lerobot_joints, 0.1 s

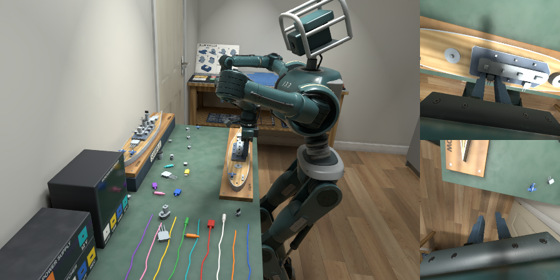R joints 111 80 -105 114 96 -94 -80, 378 -380 148, -1 0 -100, 91 41 -1, 25. L joints 112 23 -118 137 -90 62 109, 257 75 66, 1 0 -100, -1 -100 0, 20. Torso joints 388. Base. Camera 298 1252 655, 9 -90 -42, -99 -11 3
{"right_j1.pos": 110.7, "right_j2.pos": 79.6, "right_j3.pos": -104.8, "right_j4.pos": 114.0, "right_j5.pos": 95.8, "right_j6.pos": -94.3, "right_j7.pos": -80.1, "right_grip.pos": 22, "left_j1.pos": 112.0, "left_j2.pos": 22.6, "left_j3.pos": -118.3, "left_j4.pos": 137.1, "left_j5.pos": -90.0, "left_j6.pos": 62.2, "left_j7.pos": 108.7, "left_grip.pos": 18, "t1.pos": 388.3, "forward.pos": 0.0, "left.pos": 0.0, "turn_left.pos": 0.0}

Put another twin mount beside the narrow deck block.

{"right_j1.pos": 110.7, "right_j2.pos": 79.7, "right_j3.pos": -104.8, "right_j4.pos": 114.0, "right_j5.pos": 95.8, "right_j6.pos": -94.3, "right_j7.pos": -80.1, "right_grip.pos": 22, "left_j1.pos": 113.2, "left_j2.pos": 23.3, "left_j3.pos": -117.0, "left_j4.pos": 137.4, "left_j5.pos": -87.8, "left_j6.pos": 62.9, "left_j7.pos": 107.8, "left_grip.pos": 18, "t1.pos": 388.4, "forward.pos": 0.0, "left.pos": 0.2, "turn_left.pos": 0.0}
